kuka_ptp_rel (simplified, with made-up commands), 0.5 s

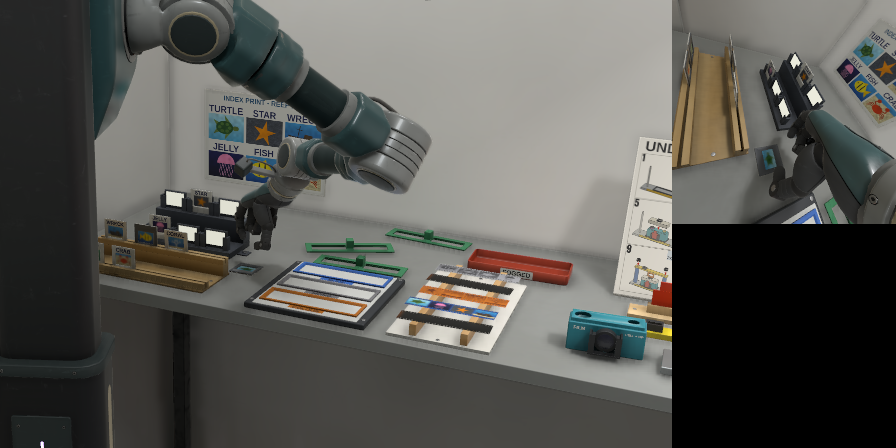R joints 23 53 -45 92 68 -40 -6, 507 -208 45, -8 15 -99, 87 49 1, 30, tips 16 16 107, 16 78 108, 6 44 74, -10 40 66, -22 39 60. Torso joints 815. Base. Camera -1188 -323 651, 95 -2 -31, -1 -100 4

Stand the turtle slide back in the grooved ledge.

PTP_REL {A1 5.93, A2 -5.24, A3 -0.51, A4 -13.73, A5 21.03, A6 -12.55, A7 -33.44}
GRIP(30.2)
